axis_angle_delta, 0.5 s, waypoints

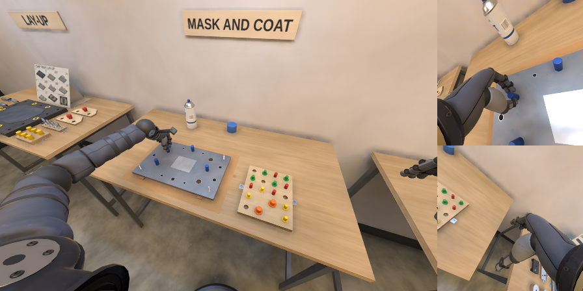R 460 -370 278, 0 0 -100, 100 0 0, 96, tips 15 -12 123, 21 106 124, 4 106 125, -13 107 122, -28 104 102. L 617 468 54, 0 0 -100, -96 -29 0, 16, tips 15 -31 124, 23 -59 124, 6 -64 125, -10 -43 56, -22 -42 51. Base. Head 18 41. Camera 130 26 593, 72 23 -66, 31 -95 0

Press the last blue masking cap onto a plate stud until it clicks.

right position: 0.0 0.0 0.0
left position: 1.5 0.6 2.2; gripper: 2.2; thumb: 0.0 0.2 0.0; index: 0.0 -0.6 0.1; middle: 0.0 -0.1 0.0; ring: 0.0 0.2 0.6; little: 0.0 0.2 0.7
base: 0.0 0.0 0.0
